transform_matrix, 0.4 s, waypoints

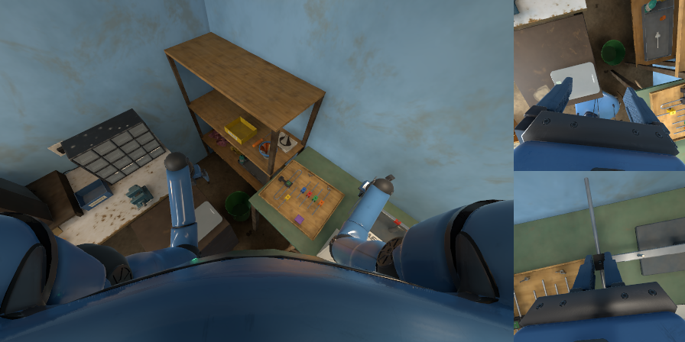R 444 -577 150, 29 -30 -91, -73 -68 -1, 21. L 477 273 258, 17 2 -98, 32 -95 3, 94. Base. Camera 98 -2 975, 51 -1 -86, -3 -100 0
right matrix: 0.615 -0.733 0.291 0.444 -0.668 -0.680 -0.302 -0.577 0.419 -0.008 -0.908 0.150; gripper: 0.021
left matrix: 0.930 0.325 0.173 0.477 0.326 -0.945 0.024 0.273 0.171 0.034 -0.985 0.258; gripper: 0.094
base: 0.000 0.000 0.000

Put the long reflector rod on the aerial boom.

right matrix: 0.615 -0.733 0.291 0.445 -0.667 -0.680 -0.303 -0.577 0.420 -0.008 -0.908 0.143; gripper: 0.000
left matrix: 0.930 0.325 0.173 0.477 0.326 -0.945 0.024 0.273 0.172 0.035 -0.985 0.258
